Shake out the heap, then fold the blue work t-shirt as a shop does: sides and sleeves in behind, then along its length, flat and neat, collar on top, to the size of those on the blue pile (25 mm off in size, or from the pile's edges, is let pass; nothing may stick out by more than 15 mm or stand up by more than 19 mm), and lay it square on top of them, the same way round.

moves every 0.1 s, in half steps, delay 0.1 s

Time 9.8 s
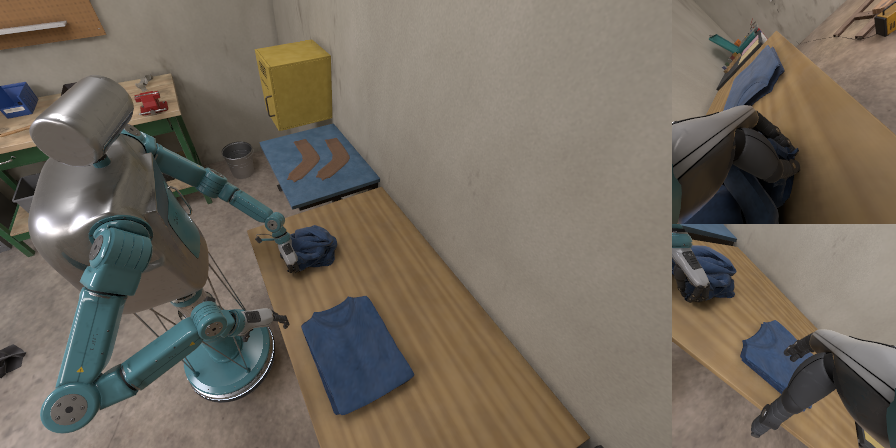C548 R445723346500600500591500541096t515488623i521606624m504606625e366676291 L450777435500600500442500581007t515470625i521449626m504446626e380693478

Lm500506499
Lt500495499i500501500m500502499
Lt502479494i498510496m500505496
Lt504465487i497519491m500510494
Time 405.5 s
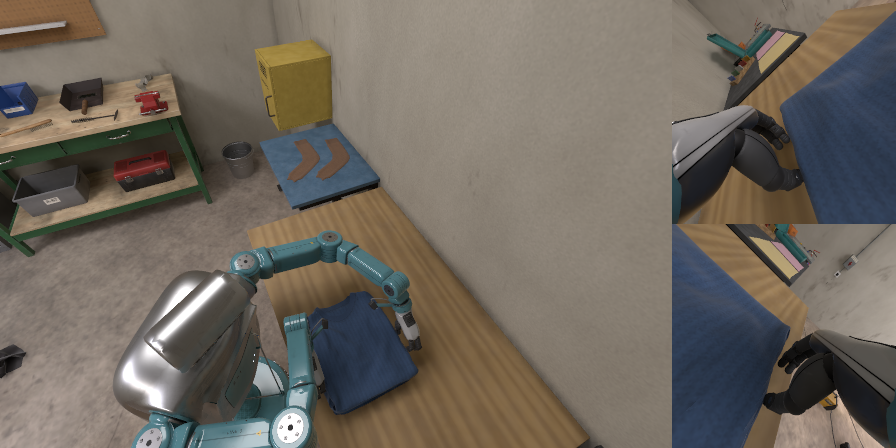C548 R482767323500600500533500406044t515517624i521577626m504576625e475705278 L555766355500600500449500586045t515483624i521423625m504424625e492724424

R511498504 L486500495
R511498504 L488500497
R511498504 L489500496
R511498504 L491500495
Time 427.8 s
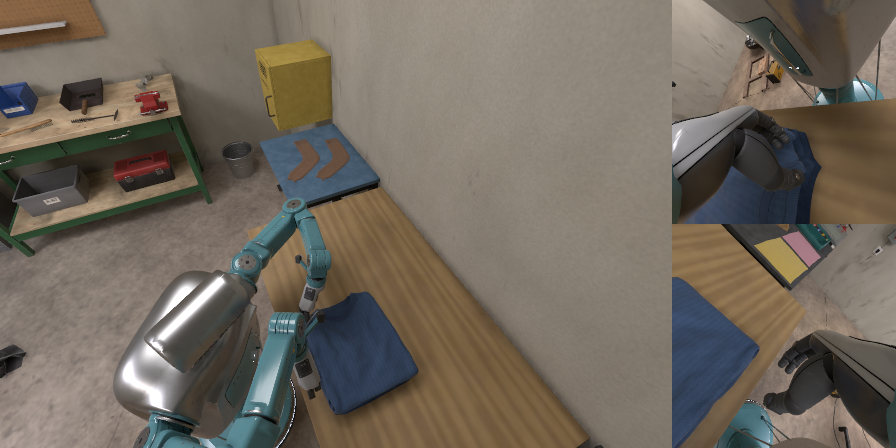C548 R479722316488595528538530412044t515517624i521576625m504576625e455664256 L476755381508598519537479591044t515483624i521423625m504424625e461715458

L500480500
L500492500
hold
hold
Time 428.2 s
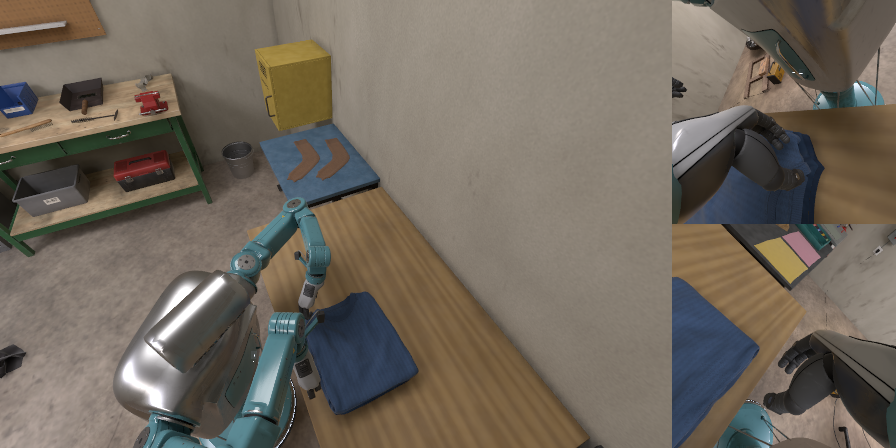C548 R479722316488595528538530412044t515517624i521576625m504576625e455664256 L476751381508598519537479591044t515483624i521423625m504424625e462715458

hold
R497500510 L525488496501490502500
R494500522 L551476494503482500500
R494500528 L562470492503476500500
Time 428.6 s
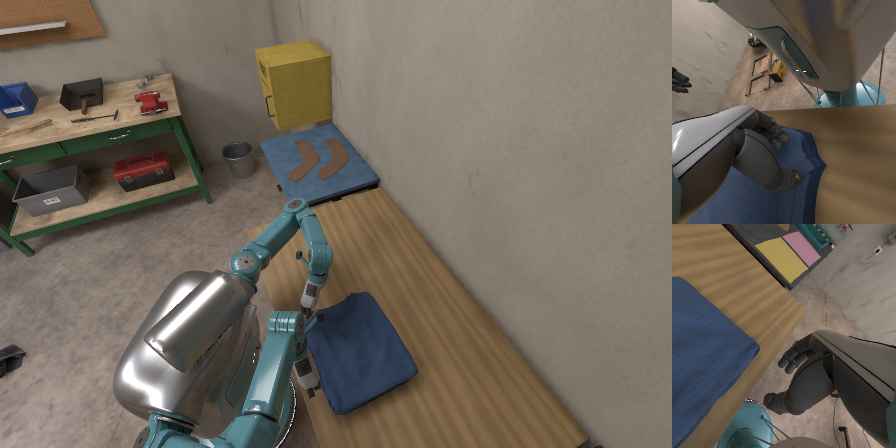C548 R478722318488595528538530412044t515517624i521576625m504576625e456664258 L481748381506598520531479593044t515483624i521423625m504424625e465715456

R494500528 L561470494504476499500
R494500525 L560470492504476499500
R494500525 L560470492504476499500e531490478
R494500525 L561470494503476500500
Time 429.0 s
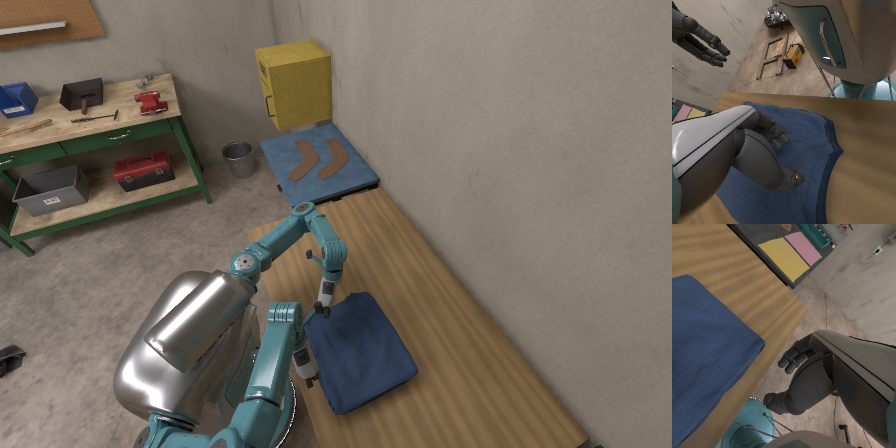C548 R477722323488595528537530412044t515517624i521576625m504576625e456663262 L492743379503597523516476596044t515483624i521423625m504424625e470715452

R492500526 L561470494502476499500
R492500526 L561470494503476498500
R492500526 L562470492504478499500
R494500525 L562470492504478499500
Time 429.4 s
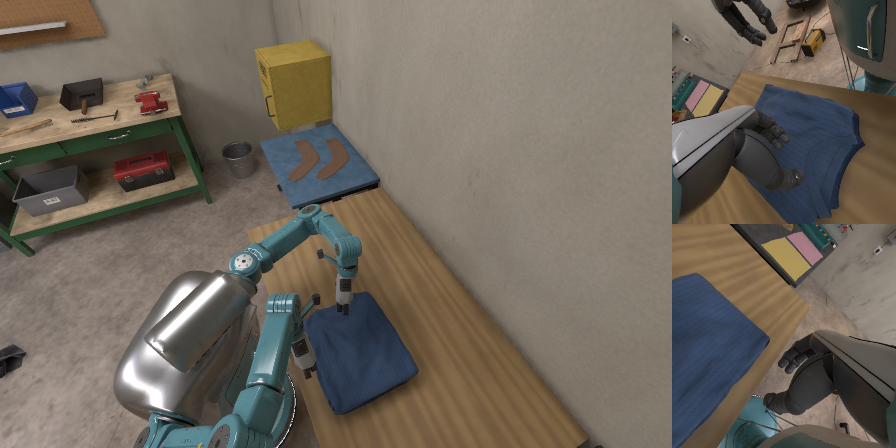C548 R475723329488595528538530412044t515517624i521576625m504576625e457663268 L506736378498597526497474597044t515483624i521423625m504424625e479712445

R494500525 L560470492504476499500
R494498525 L560470492504476499500
R494498525 L561470494503476498500
R494500525 L561470494503476498500
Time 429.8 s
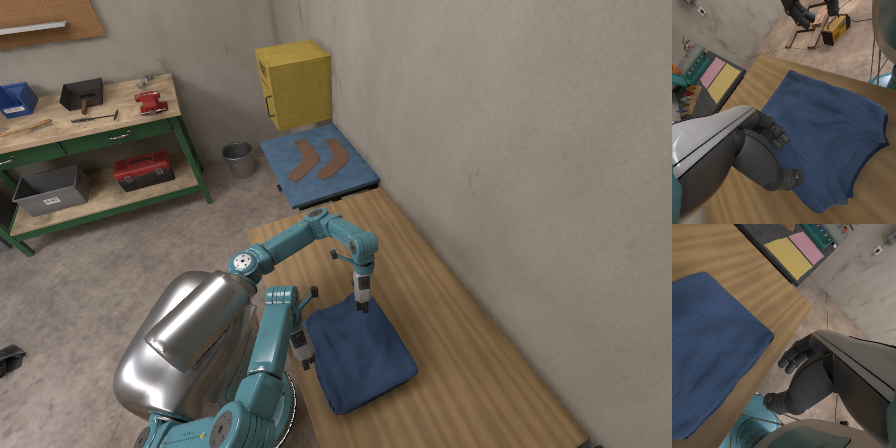C548 R474722334488595528537530412044t515517624i521576625m504576625e457663272 L517730376493596528483472594044t515483624i521423625m504424625e484710440

R492502526 L560470492503476498500
R492500526 L560470492504478499500e520472464
R494500525 L556472494503478500500
R497500515 L536482498502486499500
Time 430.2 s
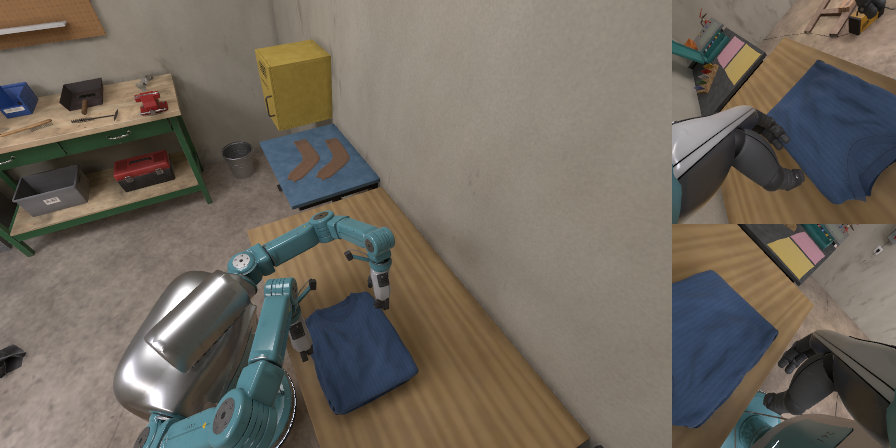C548 R473722340488595528538530412044t515517624i521576625m504576625e457662279 L531723375488595528465469588044t515483624i521423625m504424625e490704430

hold
hold
hold
L500500500
